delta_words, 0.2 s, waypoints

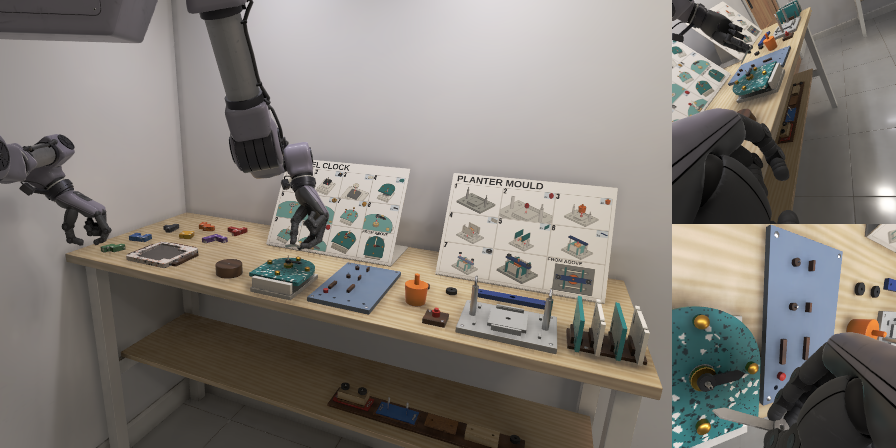R -85 385 1130, -39 68 -62, 84 53 6, 8, tips 15 36 124, 21 57 126, 5 60 125, -12 43 55, -28 40 51. L -595 396 1105, 6 99 -14, -99 4 -10, 14, tips 15 -26 109, 23 -67 110, 5 -43 74, -11 -40 66, -27 -38 59. Base. Camera 511, 1 28 96, 100 -2 0

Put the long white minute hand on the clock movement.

R left 6 up 1 away 9 tipaway 4 cw 13 tipright 11 close 8t501509497i500494498m500496498r500500500l500500500 L right 0 open 1t499500499i500500499m500500500r500500499l500500499 B500500500
